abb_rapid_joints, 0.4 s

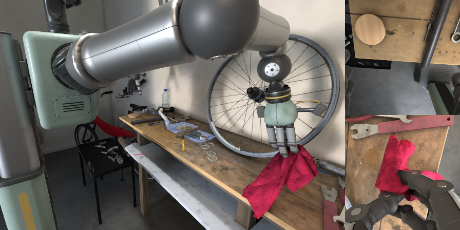R joints 132 74 -127 97 -84 -4 -84, 513 -557 175, 21 -20 -96, -96 -25 -15, 0, tips 0 -4 142, 23 -4 143, 0 13 149, -23 -16 138. L joints 141 53 -144 92 -79 27 -152, 521 449 214, 0 0 -100, 0 -100 0, 126, tips 0 76 145, 23 -74 147, 0 -74 147, -23 -74 147. Torso joints 729. Camera -23 -734 404, 57 77 -27, 80 -59 1
T_ROB_R: MoveAbsJ [131.6,74.0,-127.1,96.6,-84.5,-4.2,-84.1], vmax, fine, tool0;
T_ROB_R: g_MoveTo 0.0;
T_ROB_R: Set_thumb [0.0,-4.2,142.1];
T_ROB_R: Set_index [23.0,-3.5,142.8];
T_ROB_R: Set_middle [0.0,13.2,149.4];
T_ROB_R: Set_ring [-23.0,-15.7,138.3];
T_ROB_L: MoveAbsJ [140.6,52.8,-144.2,92.4,-78.6,27.2,-151.6], vmax, fine, tool0;
T_ROB_L: g_MoveTo 126.1;
T_ROB_L: Set_thumb [0.0,75.7,144.9];
T_ROB_L: Set_index [23.0,-74.1,146.5];
T_ROB_L: Set_middle [0.0,-74.1,146.5];
T_ROB_L: Set_ring [-23.0,-74.1,146.5];
Set_torso [729.4];

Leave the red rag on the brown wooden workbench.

T_ROB_R: MoveAbsJ [131.6,75.2,-126.8,99.7,-84.9,-4.9,-81.0], vmax, fine, tool0;
T_ROB_R: Set_thumb [0.0,19.6,125.5];
T_ROB_R: Set_index [23.0,-11.6,138.4];
T_ROB_R: Set_middle [0.0,-14.9,137.3];
T_ROB_R: Set_ring [-23.0,-15.8,138.2];
